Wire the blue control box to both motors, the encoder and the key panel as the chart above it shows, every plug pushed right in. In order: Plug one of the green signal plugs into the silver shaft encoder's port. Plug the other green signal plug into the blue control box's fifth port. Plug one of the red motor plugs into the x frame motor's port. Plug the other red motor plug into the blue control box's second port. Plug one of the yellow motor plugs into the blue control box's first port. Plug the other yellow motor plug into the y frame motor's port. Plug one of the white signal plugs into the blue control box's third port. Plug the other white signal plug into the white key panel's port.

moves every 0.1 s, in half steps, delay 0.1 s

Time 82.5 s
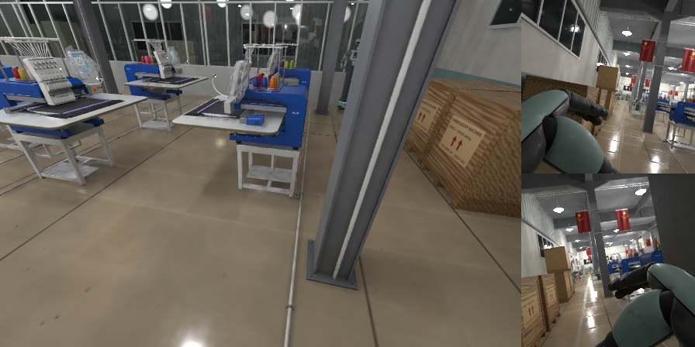C531 R999633999549536421433457439081t513490603i518589604m503590605e999611999 L999634999422535448464543583080t513510603i518411604m503410605e999611999

B499524500
B500517501
B500511501
hold
B505503500
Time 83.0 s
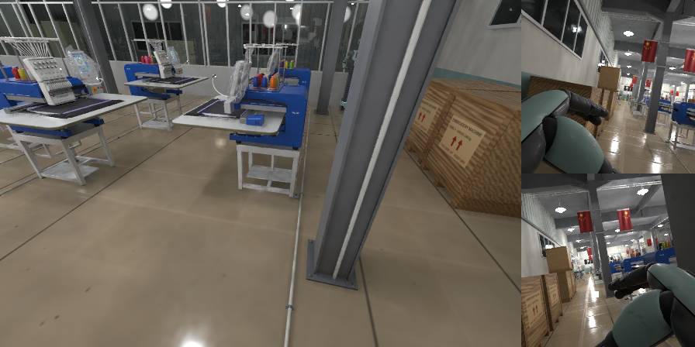C531 R999633999549536421433457439081t513490603i518589604m503590605e999611999 L999634999422535448464543583080t513510603i518411604m503410605e999611999

B513506500
B523510500
B533515500
B541519500
B548523500
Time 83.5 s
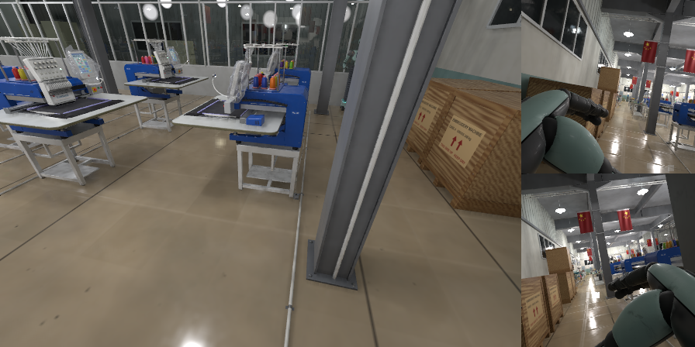C531 R999633999550535420433457439081t513490603i518589604m503590605e999611999 L999633999422535448464544583080t513510603i518411604m503410605e999612999

B553525500
B557527500
B559528500
B559528500
B558527501
